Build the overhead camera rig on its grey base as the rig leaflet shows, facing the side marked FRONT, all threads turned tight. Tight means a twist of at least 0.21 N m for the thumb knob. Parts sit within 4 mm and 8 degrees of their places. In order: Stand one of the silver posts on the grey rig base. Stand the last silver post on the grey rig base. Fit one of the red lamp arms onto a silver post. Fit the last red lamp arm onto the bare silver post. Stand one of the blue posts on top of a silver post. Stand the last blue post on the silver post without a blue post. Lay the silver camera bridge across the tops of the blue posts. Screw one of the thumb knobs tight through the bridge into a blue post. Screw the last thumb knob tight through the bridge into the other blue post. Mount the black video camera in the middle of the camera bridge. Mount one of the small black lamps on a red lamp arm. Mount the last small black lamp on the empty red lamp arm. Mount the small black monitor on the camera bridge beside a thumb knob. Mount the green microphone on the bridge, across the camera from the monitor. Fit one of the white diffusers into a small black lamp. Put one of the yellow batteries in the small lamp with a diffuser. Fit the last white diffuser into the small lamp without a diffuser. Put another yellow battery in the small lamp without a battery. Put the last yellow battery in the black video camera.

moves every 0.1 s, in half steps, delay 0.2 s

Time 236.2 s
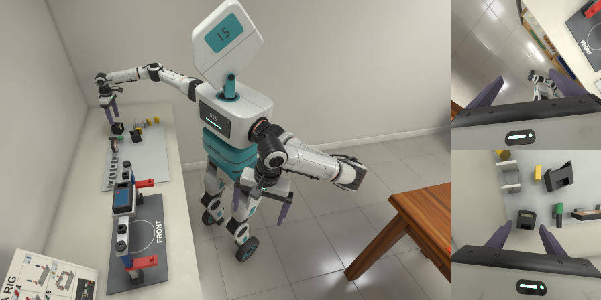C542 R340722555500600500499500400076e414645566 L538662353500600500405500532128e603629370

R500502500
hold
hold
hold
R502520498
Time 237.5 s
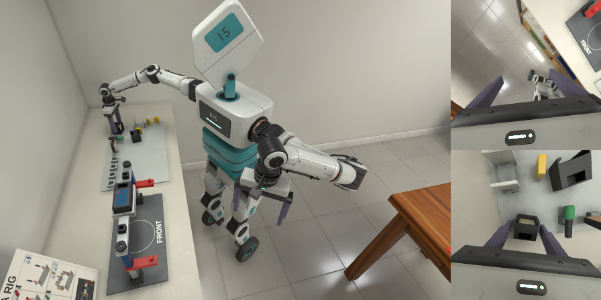C542 R341737555500600500498500400076e412646563 L538662353500600500405500532128e603628370

R500500500500500500460
R500502500500500500460
R500500500500500500460
R500500500
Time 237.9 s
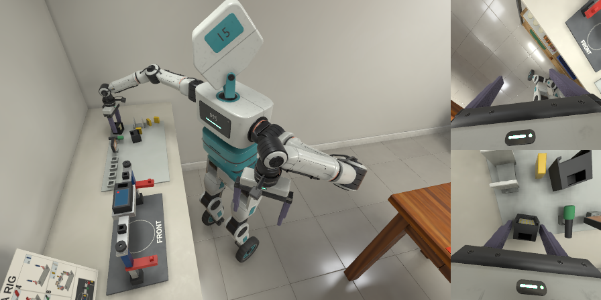C542 R341737554500600500498500400076e411646563 L538662353500600500405500532128e603628370

R500500500500500500460
R500500500500500500490
R500500500500500500490
R500500500500500500490
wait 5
R500478500
R500454500
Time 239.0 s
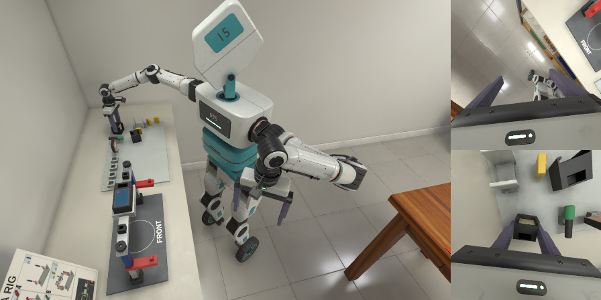C542 R341737554500600500498500400057e411646563 L538662353500600500405500532128e603628370

R500430500
R502414500
R503408492500498500500
R505408480500496498500
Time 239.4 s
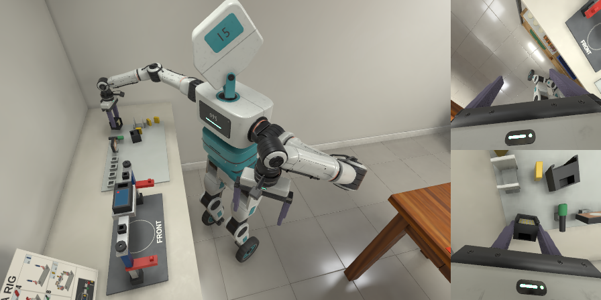C542 R340725554500600500498500400057e413645566 L538662353500600500405500532128e603628370

R510412459500490498500
R514418437500484498500
R519428416500478500500
R524436398500474500500
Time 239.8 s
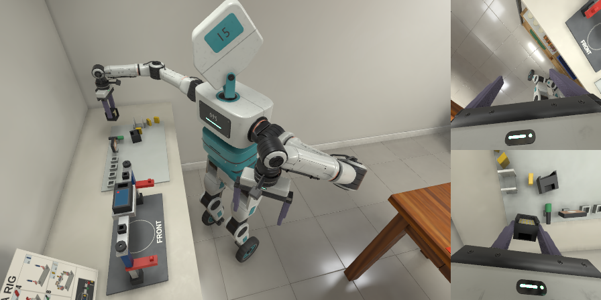C542 R342705548500600500504500400057e415643568 L538662353500600500405500532128e603628370

R524440392500474498500e482470469
R524442392500474498500e479464463
R524442392500472500500e479462459
R526442393500472500500e478466453
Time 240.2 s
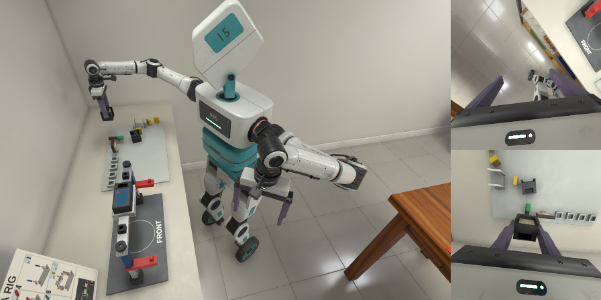C542 R347691526499600500523501403057e412638563 L538662353500600500405500532128e603628370

R524442392500474498500e477464443
R524444392498474498500e478460437
R524442394498472500500
R524440394500472500500
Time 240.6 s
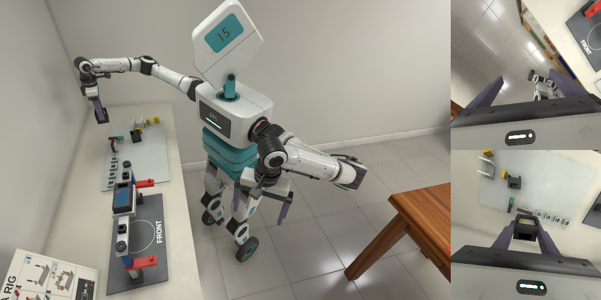C542 R353678502500600501543501410057e407630552 L538662353500600500405500532128e603628370

R524442392500474500500
R524444394500474500500
R521446402500474502500
R520452414500478502500
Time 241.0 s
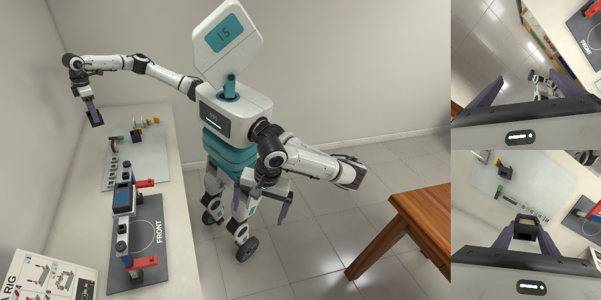C542 R358665478500600501561501420057e403621536 L538662353500600500405500532128e603628370

R514466437500484500500
R509478461498490500500
R504490482
R501496496
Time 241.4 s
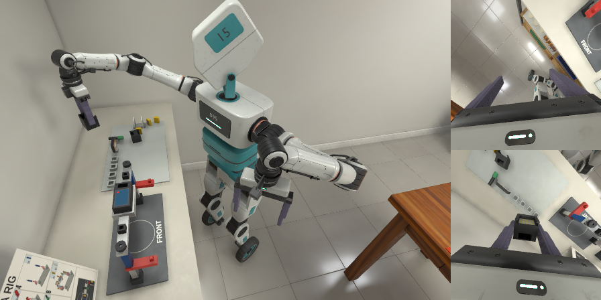C542 R362656461499600501572501431057e404615518 L538662353500600500405500532128e603628370

hold
hold
B500500501
B500500505
B499500514
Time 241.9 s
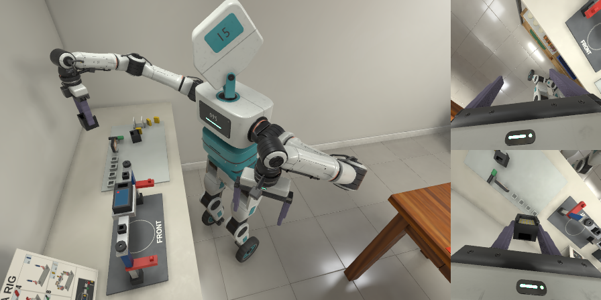C542 R362655460499600500573501431057e404614516 L538662353500600500405500532128e603628370

B499500524
R502500498 B498500533
R501500496 L502500498 B498500542
L502500500 B497500550
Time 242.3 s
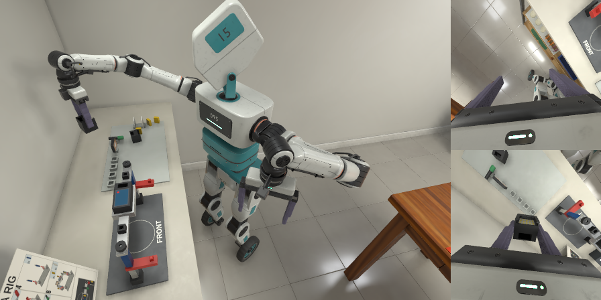C542 R363655454499600500575501434057e403614512 L543662354500600500404500528128e607628373

L502500500 B497500558
B496500564
R503498499 L502500501 B496500569
R503498499500498500500 B496499573
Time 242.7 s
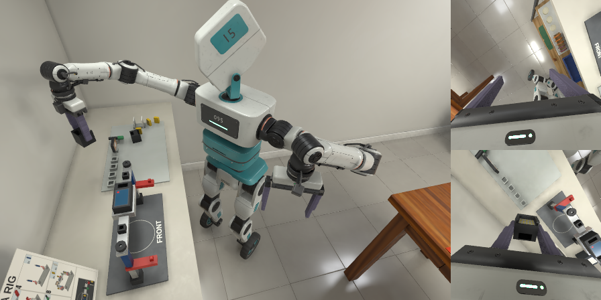C542 R371655430499600500584501446057e401614493 L563662359500600500401500513128e624629388

B496499576
B496500578
R500500500499500502500 B496500579
B496500578
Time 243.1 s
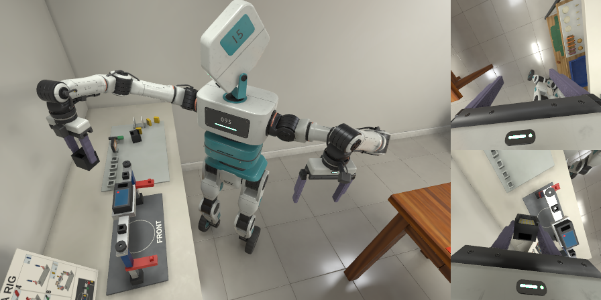C542 R388655398499600500595501467057e403614466 L591662372500600500400500491128e644629414

B496500576
B496500572
B496499568
B496499563
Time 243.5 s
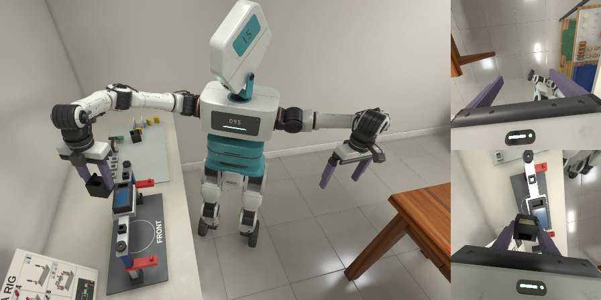C542 R414655369499600500600501491057e412614439 L618662393500600500406500467128e659629446

B497500556
R498500501 B498500549
B498500541
B498500532
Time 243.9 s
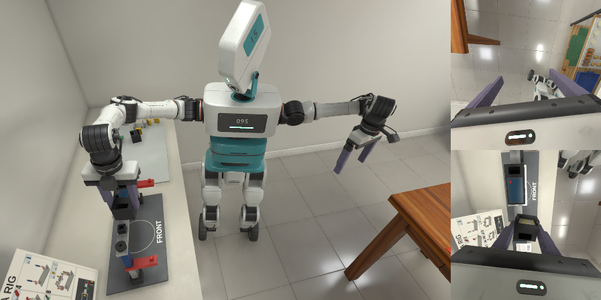C542 R439655350499600500599501511057e424614419 L634662414500600500414500449128e664629474

R497498502 B499500522
L499500498 B499500512
R497500499 L498500496
hold
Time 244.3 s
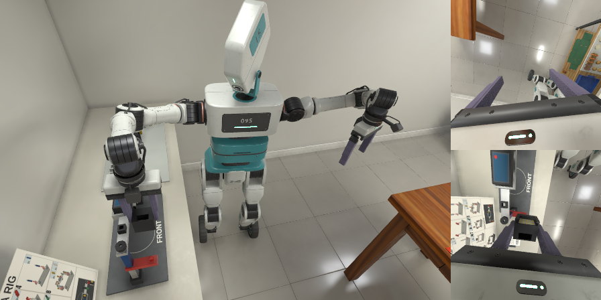C542 R454655343499600499598501521057e431614409 L642662426500600500420500441128e665629489

R498500501
R500500500500502500500
hold
hold
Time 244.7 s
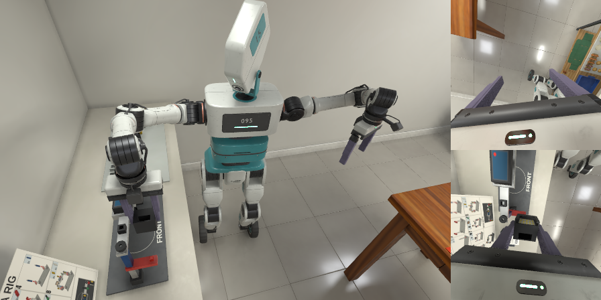C542 R454655343499600499598501522057e432614409 L642662427500600500420500440128e665629490

R500514500
R501532502
R499560503
R500584500
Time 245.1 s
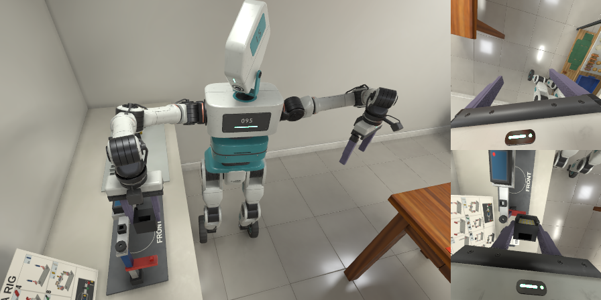C542 R454656342499600499598501521057e431615409 L642662427500600500420500440128e665629490

R499600498
R500604500
R500588500
R500566500
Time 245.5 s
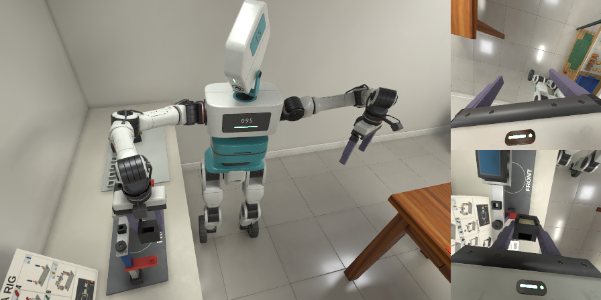C542 R454674342499600499598502521057e425622410 L642662427500600500420500440128e665629490

R500544500
R502528499
R501516502
R500508500
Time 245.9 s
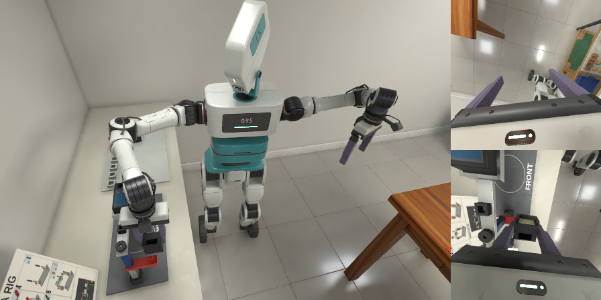C542 R454690343499600499598501521057e422629410 L642662427500600500420500440128e665629490

R500504500
R500502500
R500502500
hold
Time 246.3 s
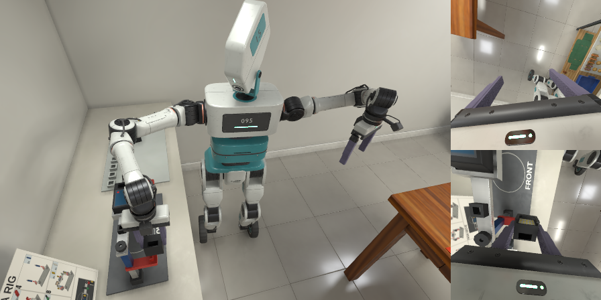C542 R454692343499600499598501521057e422630410 L642662427500600500420500440128e665629490

hold
hold
R492506484500498500500
R486512467500496500500
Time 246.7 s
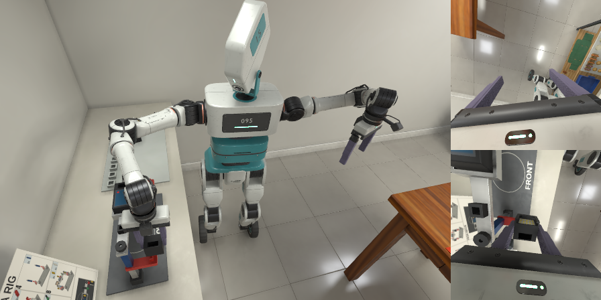C542 R454693342499600499598501521057e422630410 L642662427500600500420500440128e665629490

R486514469
R491514478500498500500
R494514488
R497514495
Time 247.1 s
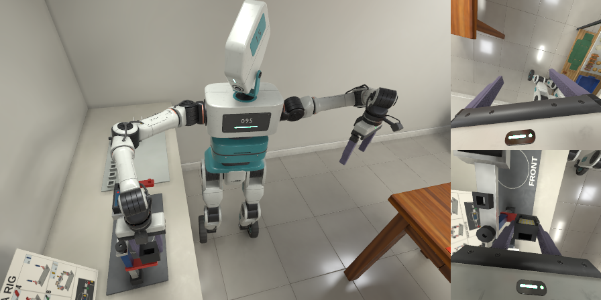C542 R452695337499600500597501523057e425631407 L642662427500600500420500440128e665629490

R499516498
R500516500
R500516500
R500514500
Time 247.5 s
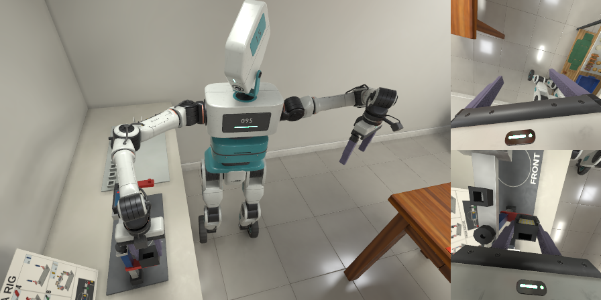C542 R451699336499600500597501523057e426633406 L642662427500600500420500440128e665629490

hold
hold
hold
R499506503500498500500
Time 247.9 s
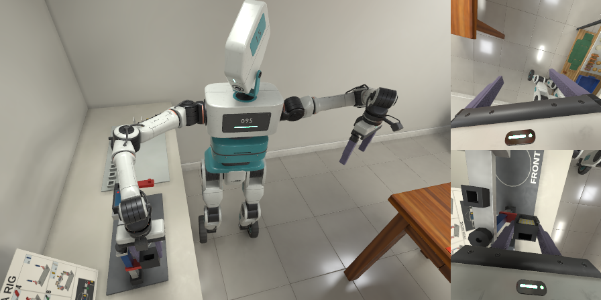C542 R451701336499600500597501523057e426634406 L642662427500600500420500440128e665629490

R499512503500496500500e497496504
R499514503500494500500
R499510503
hold
hold
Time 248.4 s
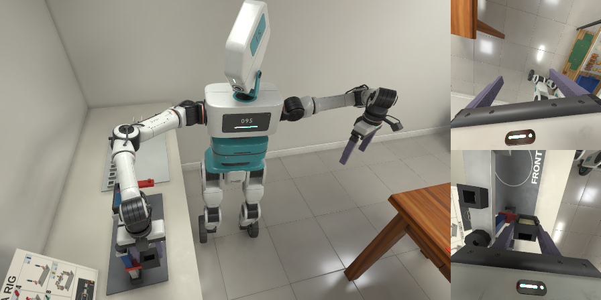C542 R451703336499600500597501526057e425634407 L642662427500600500420500440128e665629490

hold
R500502500501498502514
hold
R498502501500500500500
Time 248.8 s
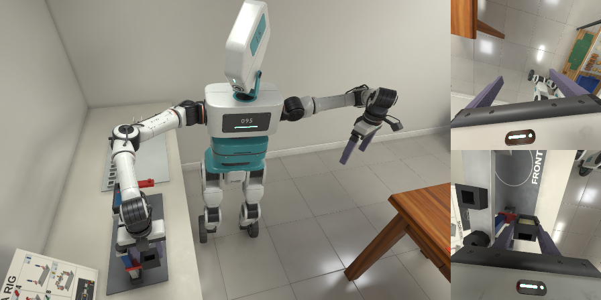C542 R451704336499600500596501526057e425634407 L642662427500600500420500440128e665629490

hold
hold
hold
hold
hold
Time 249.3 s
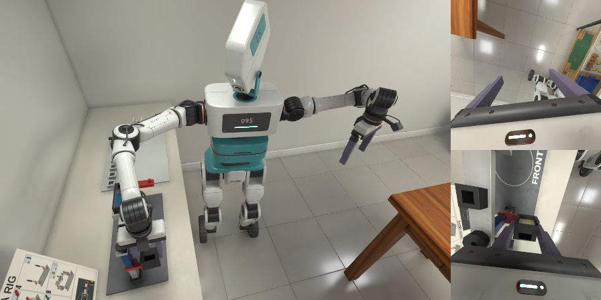C542 R451704336499600499596501527057e425634407 L642662427500600500420500440128e665629490

hold
hold
R502488499
R502468499
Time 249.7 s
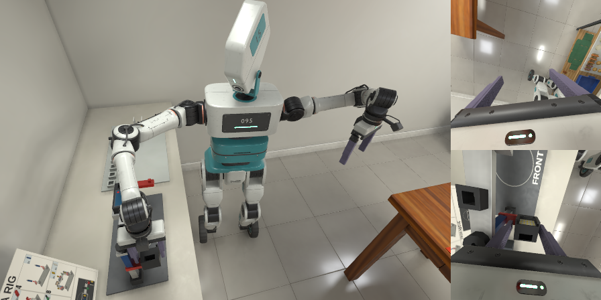C542 R451704336499600500596501527071e425634407 L642662427500600500420500440128e665629490

R502442499
R500422500
R501410502
R502406504
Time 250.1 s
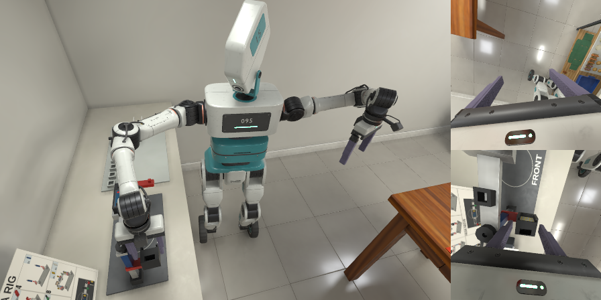C542 R451695336499600499596501527071e425632407 L642662427500600500420500440128e665629490

R504408512
R508412525
R515418542500500500505
R520428562
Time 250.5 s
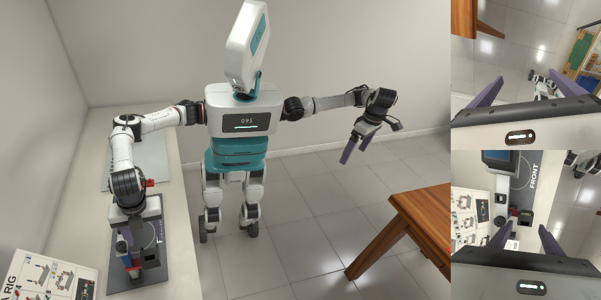C542 R452674338499600499596501527071e428624408 L642662427500600500420500440128e665629490

R521446563
R515466548
R509484527
R505496509
